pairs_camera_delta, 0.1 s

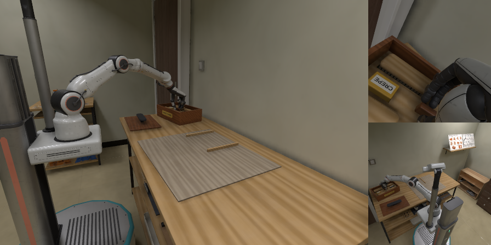R -57 -125 1609, 0 95 31, 80 -19 57, 24, tips 21 44 177, 33 89 178, 9 89 178, -14 57 93, -31 55 84. Base. Camera 440, 1 -96 -29

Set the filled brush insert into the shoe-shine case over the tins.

position x=-1 y=-7 z=-2 rotation rx=-0.1 ry=-0.1 rz=+0.1 grip=+7 thumb thumb_x=+0 thumb_y=-5 thumb_z=+0 index index_x=+0 index_y=+5 index_z=+0 middle middle_x=+0 middle_y=+7 middle_z=+0 ring ring_x=+0 ring_y=+0 ring_z=+0 little little_x=+1 little_y=+0 little_z=+0 | base forward=+0 left=+0 turn_left=+0.0
